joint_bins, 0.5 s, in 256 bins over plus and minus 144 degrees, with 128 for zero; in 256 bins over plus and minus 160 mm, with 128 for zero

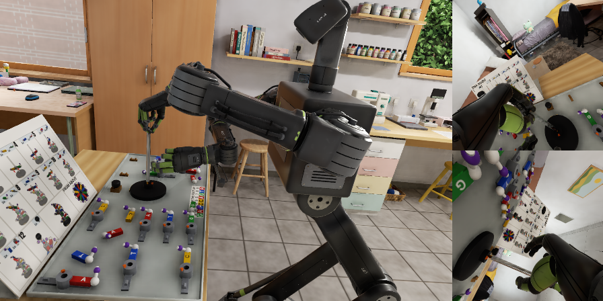R joints 58 41 -101 135 -31 -88 16, 444 -122 135, 85 -46 -25, 49 87 7, 52, tips 15 13 125, 24 80 125, 6 80 125, -10 41 66, -22 39 60. L joints 103 -9 -93 81 61 -92 101, 491 -147 242, 11 -3 -99, -98 -18 -10, 0, tips 15 -38 124, 25 -54 126, 6 -45 124, -10 -43 55, -22 -42 51. Torso joints 387. Base. Camera 315 740 547, -8 -92 -37, -99 4 11

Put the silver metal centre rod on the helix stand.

128 128 128 128 128 128 128 138 128 128 128 128 128 128 128 128 128 128 128 128 128 128 128 128 128 128 128 128 128 128 0 130 128 128 128 128 128 128 128 128 128 128 128 128 128 128 128 128 128 128
